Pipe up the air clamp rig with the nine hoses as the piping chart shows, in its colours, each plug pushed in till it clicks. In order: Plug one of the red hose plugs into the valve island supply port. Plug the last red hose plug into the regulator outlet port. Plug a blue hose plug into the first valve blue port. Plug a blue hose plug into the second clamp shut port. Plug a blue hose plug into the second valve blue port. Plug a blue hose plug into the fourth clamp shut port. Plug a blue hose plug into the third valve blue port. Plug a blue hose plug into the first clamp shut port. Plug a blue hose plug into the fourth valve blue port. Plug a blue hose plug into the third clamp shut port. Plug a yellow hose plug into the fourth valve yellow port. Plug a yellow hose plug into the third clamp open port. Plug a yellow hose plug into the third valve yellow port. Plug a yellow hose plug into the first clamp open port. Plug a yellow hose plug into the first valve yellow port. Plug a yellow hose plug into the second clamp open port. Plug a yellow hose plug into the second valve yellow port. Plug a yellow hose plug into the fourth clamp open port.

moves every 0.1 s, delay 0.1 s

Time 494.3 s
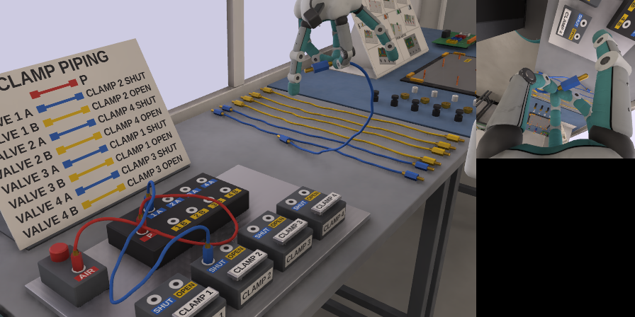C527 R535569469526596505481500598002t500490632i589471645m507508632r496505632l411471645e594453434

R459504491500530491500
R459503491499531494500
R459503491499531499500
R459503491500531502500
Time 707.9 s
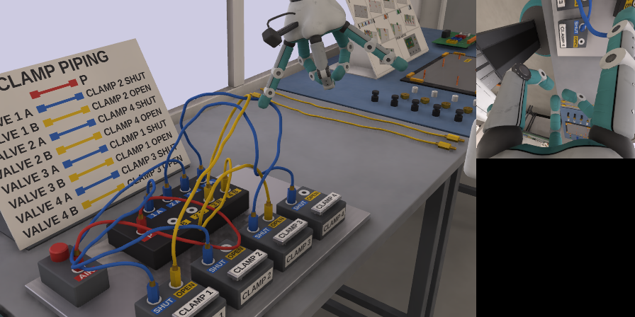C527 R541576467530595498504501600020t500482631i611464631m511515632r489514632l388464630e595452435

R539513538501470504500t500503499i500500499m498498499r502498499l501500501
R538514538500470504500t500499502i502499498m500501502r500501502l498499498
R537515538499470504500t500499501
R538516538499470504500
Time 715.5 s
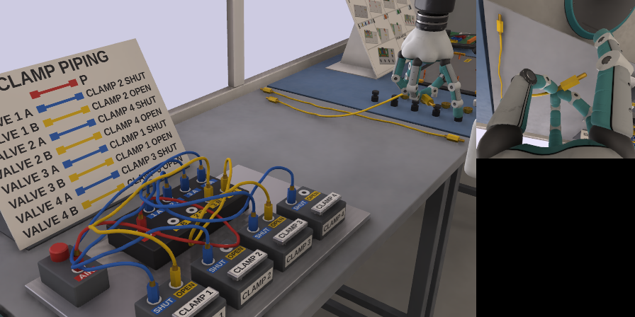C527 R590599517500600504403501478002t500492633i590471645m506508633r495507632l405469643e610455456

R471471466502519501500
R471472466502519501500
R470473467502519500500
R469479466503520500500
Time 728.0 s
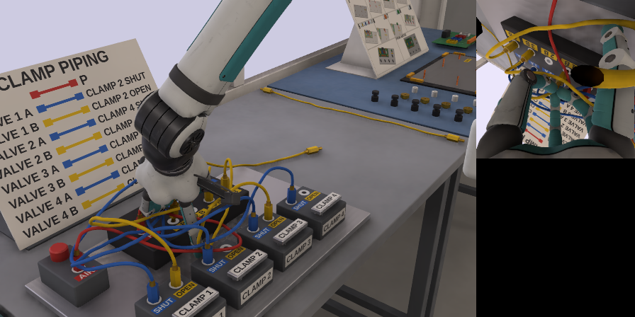C527 R472616441489579561402501481002t500491633i597469641m506507633r495507632l404469642e547490413

R500499503t500504497m497497498r503497498
R499499505i501500500l499500500
R498498507i503499498l496499498
R498497508t500505496i504499498m496497497l495498498
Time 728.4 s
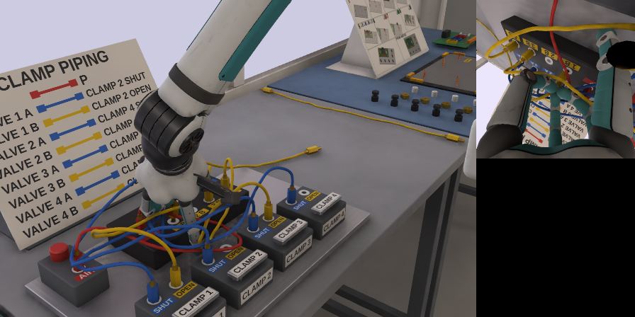C527 R471616442489579560402501481002t500491634i594470643m507507633r494507633l407470643e547491414

R498497507i503499498
R499498504l498499499
R501499502i501499499l499500499
R501499501
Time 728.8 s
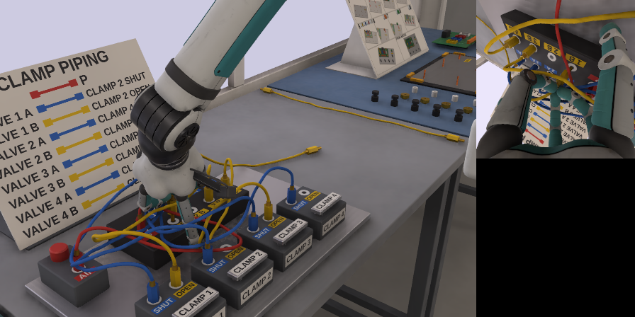C527 R470615445489579560402501481002t500491634i597469641m507506633r494507633l403468641e547491415

hold
hold
hold
R501500501500500501500
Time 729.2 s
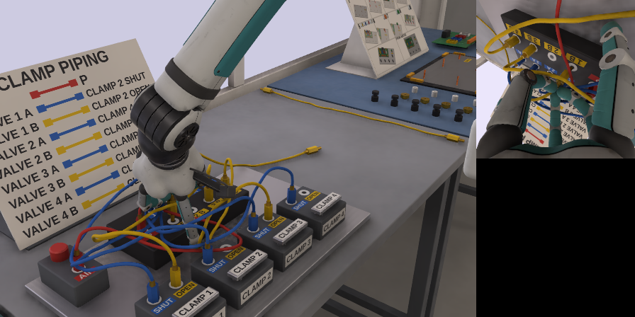C527 R470615445489579560402501481002t500491634i598468640m507506633r494507633l402468640e546491415

R501501501
R502502500i501500500
R502503499
R502503498i501500499l499499499
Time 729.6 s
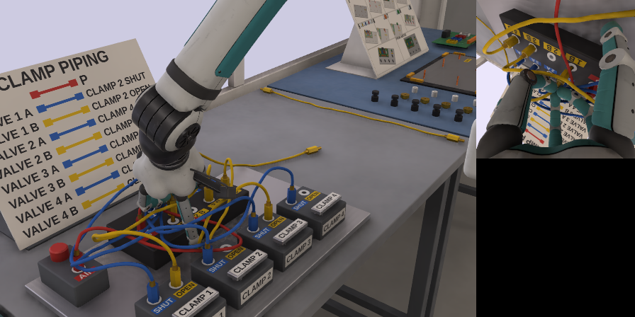C527 R470616445488579560402500481002t500491634i599468640m507506633r494507633l402468640e546491415

R502504498i502500499l498499499
R502504499i503499498l497499498
R501504500i503499498l496499498
R501504500i503499498l497499498
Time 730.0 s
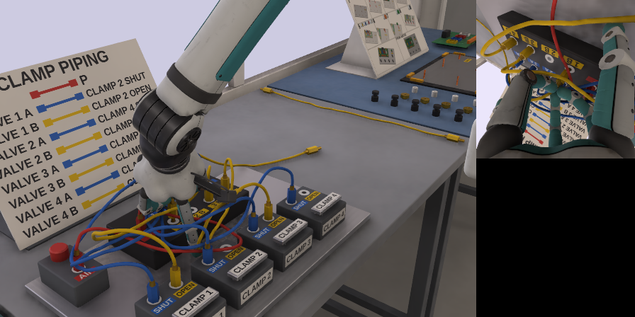C527 R470617444488579560402500481002t500491634i601467639m507506633r494507633l400467639e546492414

Rl497499498
Ri502499498
hold
hold
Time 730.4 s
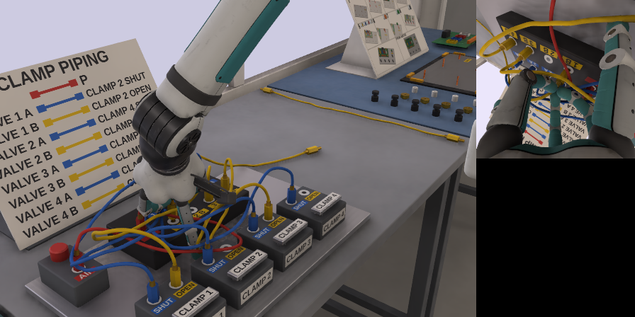C527 R470617444488579560402500481002t500491634i603467637m507506633r494507633l397466637e546492414

R502504501
R502506500
R502508500
R502510501
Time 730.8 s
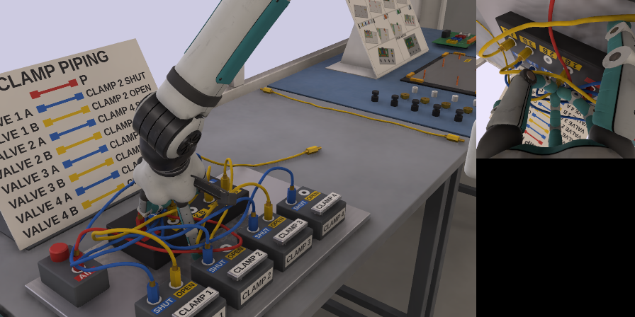C527 R470617443488579560402499481002t500491633i604466636m507506633r494507633l396466637e546492414

R502510502
R502510502
R502510502
R502512502
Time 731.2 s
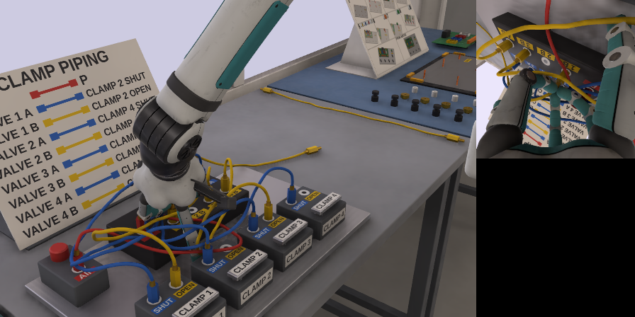C527 R470619443488579560402499481002t500491633i604466636m507506633r494506632l396466637e545493414

R502512502
hold
hold
hold
R502504502
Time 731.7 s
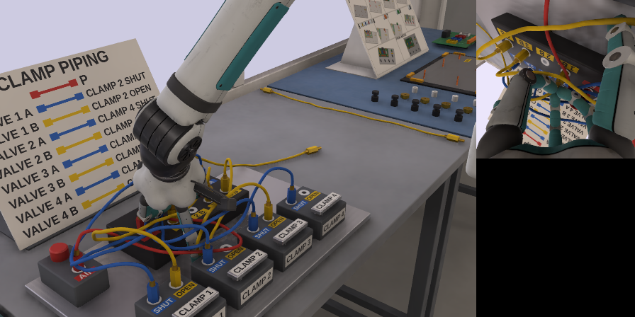C527 R470619443488579560402499481002t500491632i604466636m507506632r494506632l396466637e545494414

R502499501i501500500m496498498l499500499
R501498501t500502498i503499498m498500498r501500498l497499498
Rt500496499i506498495m501504499r498504499l494498495
Rt500493499i507498494m503507500r496507500l492497493
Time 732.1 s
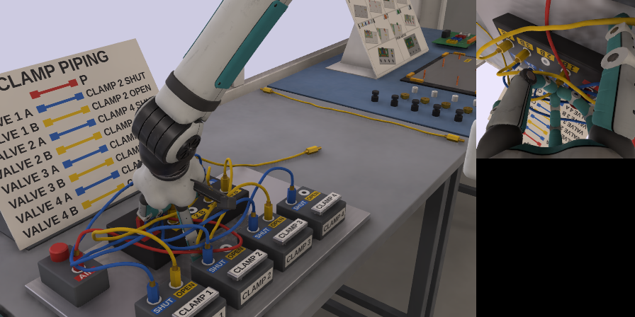C527 R470619443488579560402500481004t500490633i606465635m507507632r494507632l394465635e545493414

Rt500493500i507498494m503507501r496507501
Rt500495500m504507501r496507502
Ri502499498m504506502
Rm504506502r497505502
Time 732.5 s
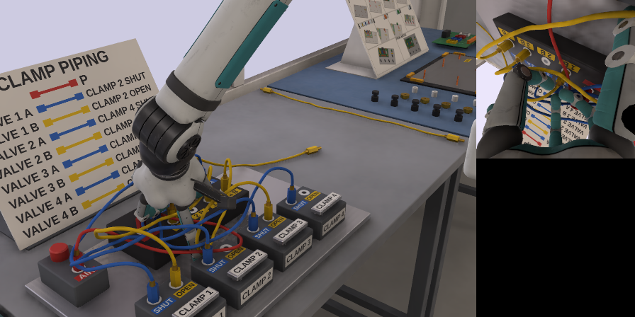C527 R470618443488579560402500481016t500483632i612464630m509512631r491513631l388463629e545493414

Rr497504502
Ri502499498m503504502r497503502
Rm503503502
Rr497502502
Rm503502502
R501498500
R501489500500499500500
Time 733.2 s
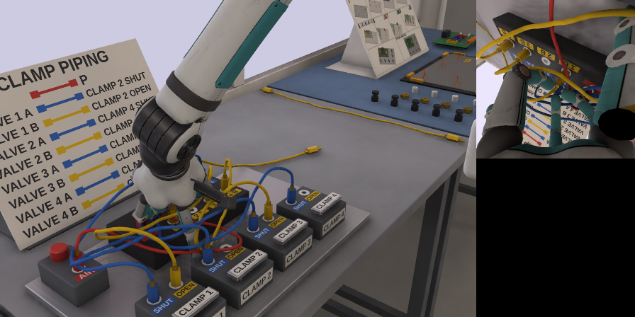C527 R470618443488579560402500481020t500483632i613463629m510515632r490515632l388463629e545493414

R501479500m503501502r498501502
R501471501m501501502r499500502
R502467502t500497500i500501500m502503501r500501500
R501459503498501499500t500494500i499500501m502504499r498503499
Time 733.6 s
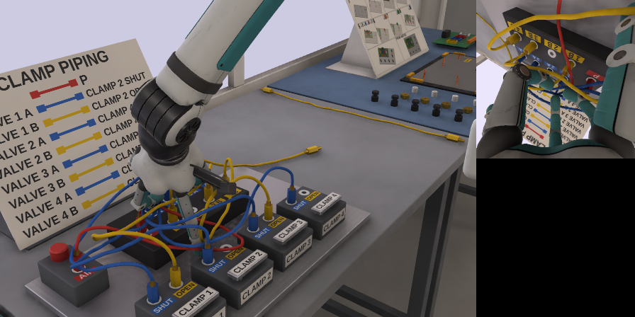C527 R470609443487579560402500480023t500482632i614463628m513516634r488516634l388463629e550485414

R501451505496501499500t500491500m503506498r496506498
R501446506490500498500t500492500m503505499r496506499
R501446508484501497500
R503450514479506496500
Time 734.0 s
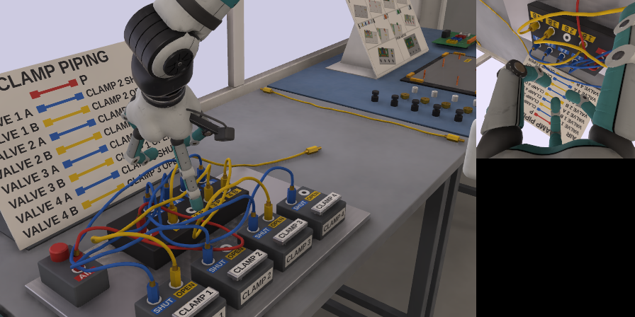C527 R469587445489585551402500480037t500473632i613463629m516521633r484521632l388463629e560473420

R508458518477512496500
R513474523482520499500
R518490526488526500500
R521502528493530501500
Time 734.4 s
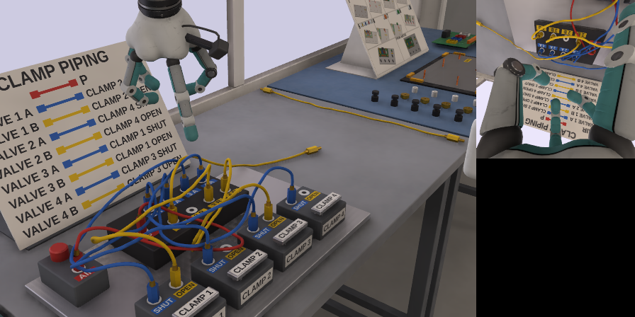C527 R474573453501597526400500503040t500472632i613463629m517522633r484522633l388463629e565468429

R523508528496531501500
R524510528497531501500
R523511528498531501500
R523512528498531501500
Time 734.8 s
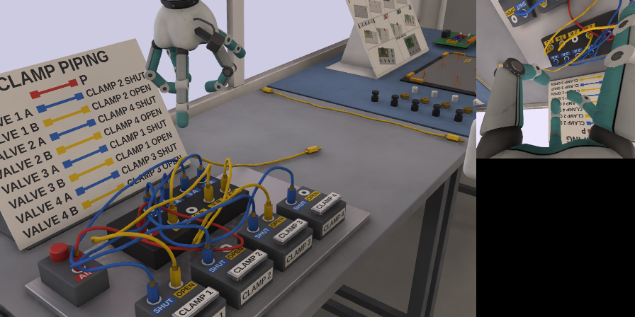C527 R483577465509598517413500549040t500472632i613463629m517522633r484522633l388463629e566468436

R523511527498531501500t500502500m499498500r501499500
R523510527499531502500t500506500m497496500r503496500
R524511527499531502500t500509500m495493500r505493500
R523511527499531502500t500504500m497496500r503496500
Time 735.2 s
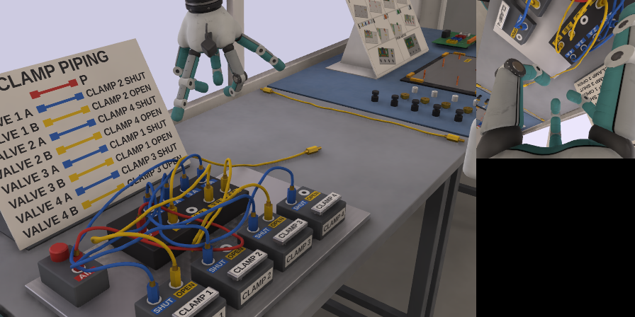C527 R493582477513599509446500584034t500476632i613463629m515520633r485521633l388463629e568469443

R523511528499530502500t500504500m496496499r503496499
R524511527500530502500t500504500m497497499r503496499
R524511527500531502500t500502498i499501501m498498498r502498498l501500501
R523511527500531502500t500500501i500501500m500499500r500499500l499500500
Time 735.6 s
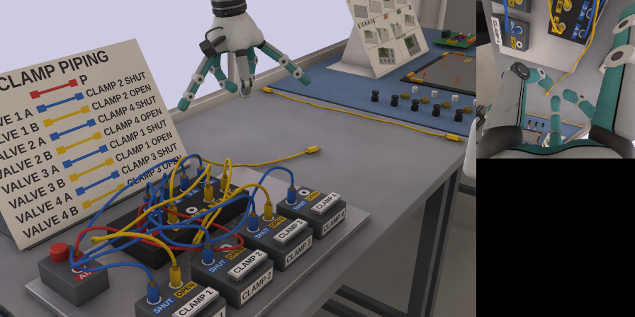C527 R502588489512599501491500600021t500482632i613463629m511515632r489515632l388463629e571469450

R523511527501530503500t500501500m500499500r500499500
R523511526501530503500t500505498i498501502m498497498r502497498l503501503
R524511526501531502500t500501500i501499499m500500501r500500501l501500500
R523511527501531502500t500501500i500499500m499499500r501499500l501500500
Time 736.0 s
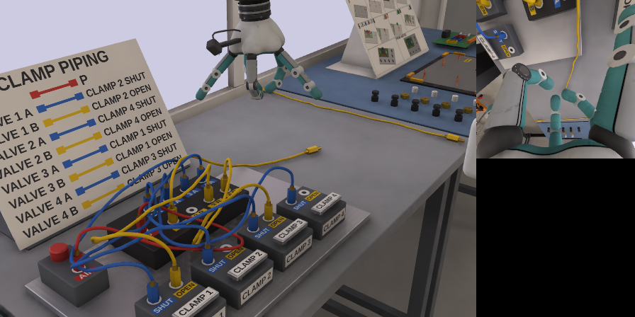C527 R512593501508600497538500593017t500484631i612464630m510513631r490513631l388464630e574470457

R523512527501531502500t500498502i501499499m500501502r500501502l498500498
R523511526502531502500m500500501r500500501
R523511526502530501500l499500500
R523511526502530501500
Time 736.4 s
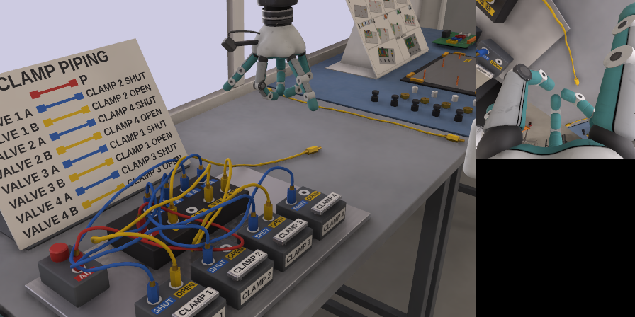C527 R521599513503600496577500564018t500483633i613463629m510514633r490514633l387464629e578471464

R522512525503531501500
R520514523503531501500l501500500
R518516520502530501500
R515519517502530500500
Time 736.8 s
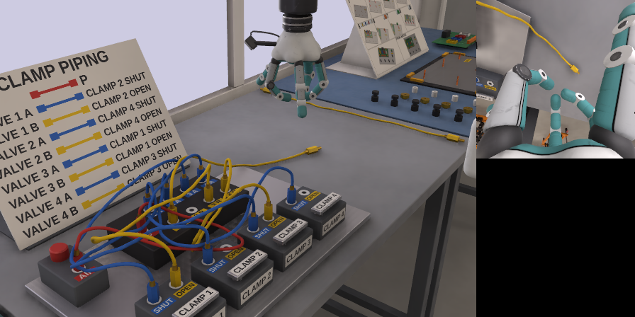C527 R530605524500600498598500522018t500483633i613463629m510514633r490514633l388464630e580474470

R512522513502531500500l496499496
R509526509502531500500l496499496
R506530505501531500500
R503532501500530500500l496499496
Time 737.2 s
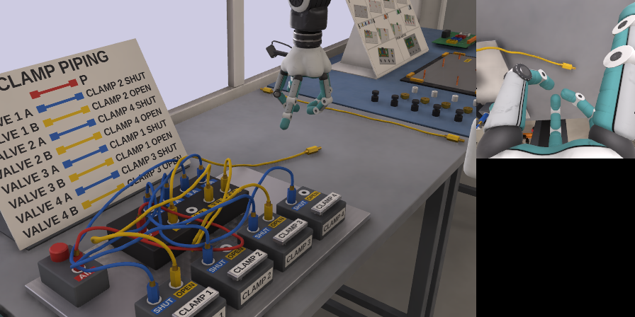C527 R534616530500600500597500474018t500483633i613463629m510514633r490514633l390464632e578480476

R501531499500528500500
R501524499501521500500l496499496
R501516499501514500500
R501509499501509500500l496498496
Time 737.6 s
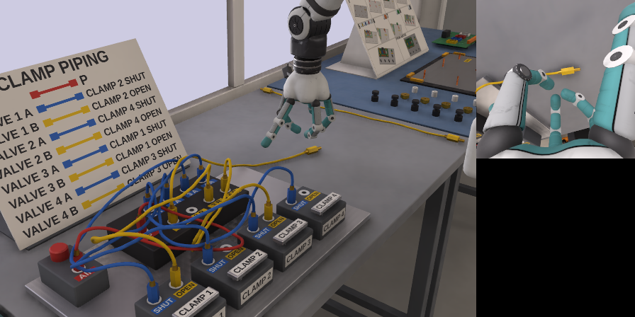C527 R534628530500600500581500441018t500483633i613463629m510514633r490514633l389464631e575487480

R501505500500505500500
Rl497499497
R501500500500501500500l500500499
Rl501500501
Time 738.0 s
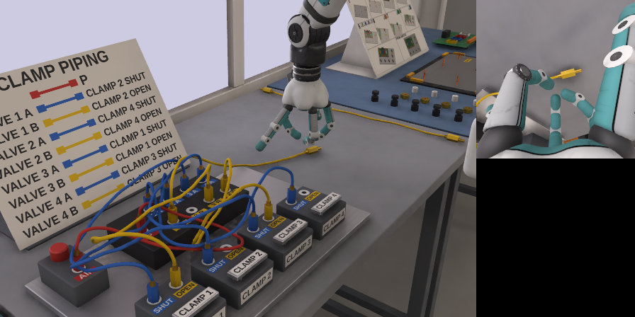C527 R534631530500600500576499435018t500483633i613463629m510514633r490514633l387463629e575488481

hold
hold
hold
R501505500500501501500t500498500m501502500r499502500
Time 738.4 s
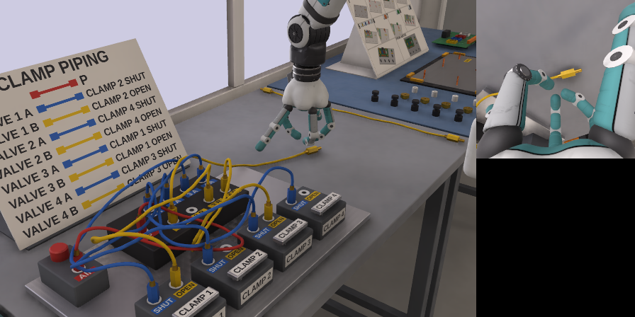C527 R534631530501600500576499435018t500483633i613463629m510514633r490514633l387463629e575488481

R501511501
R501514502500501500500
R501513501500502500500
R501512500
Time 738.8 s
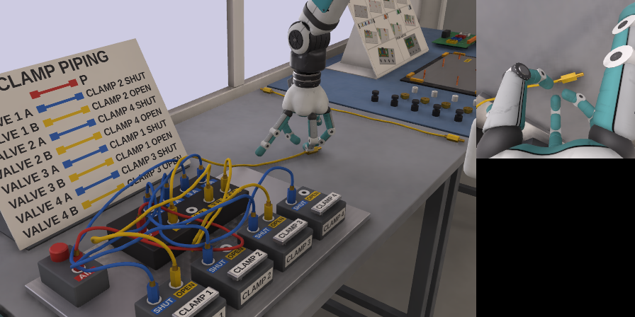C527 R534636530500600500575500434022t500481633i613463629m511516633r489515633l387463629e573492483

R501510500
R502507499
R502504499
R502503499
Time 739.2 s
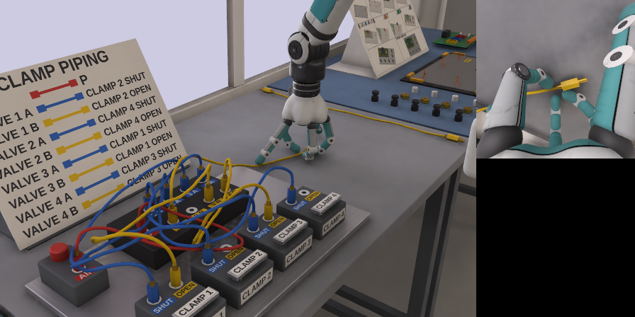C527 R535640530500600500574500433023t500481633i613463629m511516633r489516633l387463629e573495484

R501503499
Rl500501500
hold
Rt500502500m499498500r501498500
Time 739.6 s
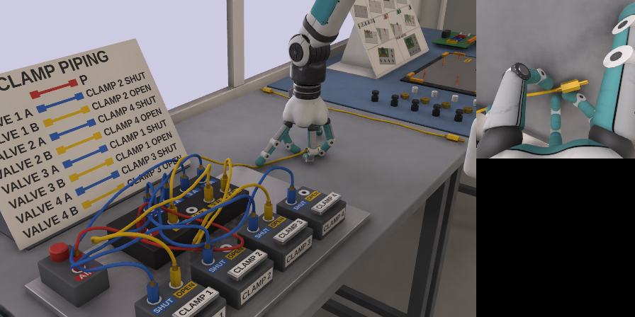C527 R535641530500600500574500433022t500481633i613463629m511516633r489516633l387463629e573495484

Rt500505500m497496500r503496500
hold
Rt500505500m497496500r503496500
Rt500505500m497496500r503496500
